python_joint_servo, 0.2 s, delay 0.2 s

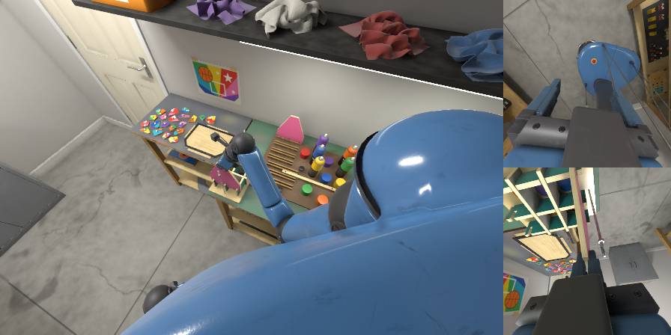R joints -5 6 120 16 -99 154, 519 -113 1097, 40 31 -86, -62 79 0, 9. L joints 3 -42 122 0 -80 0, 172 220 885, 0 0 -100, 5 -100 0, 94. Torso joints 829. Base. Head -28 58. Camera 91 -32 1741, 47 -25 -85, -47 -88 0
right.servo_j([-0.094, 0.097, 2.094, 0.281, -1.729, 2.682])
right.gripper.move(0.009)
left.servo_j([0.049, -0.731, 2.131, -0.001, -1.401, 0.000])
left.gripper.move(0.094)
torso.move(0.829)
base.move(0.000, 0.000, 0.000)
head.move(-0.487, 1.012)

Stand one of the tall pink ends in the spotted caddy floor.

right.servo_j([-0.093, 0.083, 2.071, 0.280, -1.694, 2.671])
right.gripper.move(0.000)
head.move(-0.489, 1.011)
